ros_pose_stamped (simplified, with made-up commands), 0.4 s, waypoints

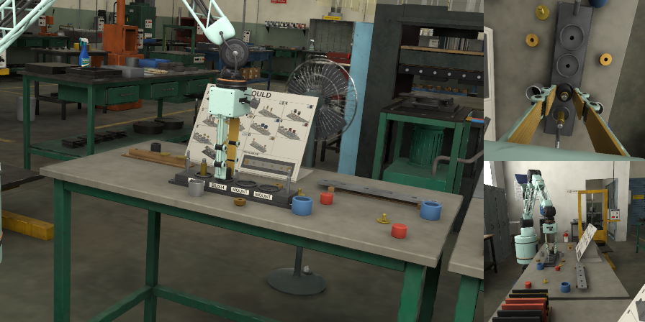R 420 -668 66, 0 0 -100, -100 0 0, 47. Base. Camera -1049 -1403 481, 88 41 -23, 44 -90 8
pose: {position: {x: 0.4200, y: -0.6677, z: 0.0657}, orientation: {x: 0.707, y: -0.707, z: -0.001, w: 0.000}}
gripper: {position: 0.0468}
base: {forward: 0.0000, left: 0.0000, turn_left: 0.000}

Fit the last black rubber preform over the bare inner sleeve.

pose: {position: {x: 0.4199, y: -0.6676, z: 0.0741}, orientation: {x: 0.705, y: -0.709, z: -0.002, w: -0.002}}
gripper: {position: 0.0476}
